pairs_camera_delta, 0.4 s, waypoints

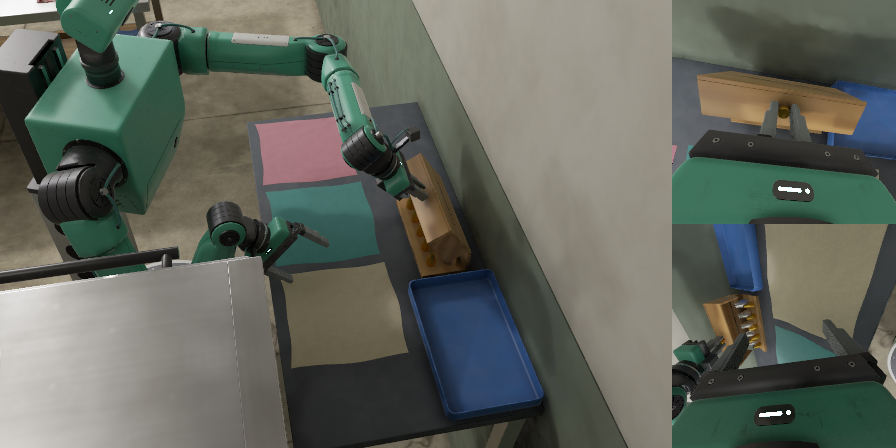R -66 77 1440, 71 36 60, -65 66 38, 110. L 192 -74 1524, 65 39 65, 18 75 -63, 18. Base. Camera 2126, 0 -66 -75

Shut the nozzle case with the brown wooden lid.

R: position x=+0 y=+0 z=+0 | L: position x=-15 y=+16 z=+13 rotation rx=+0.1 ry=+1.5 rz=-1.1 grip=-3 | base forward=+0 left=+0 turn_left=+0.0
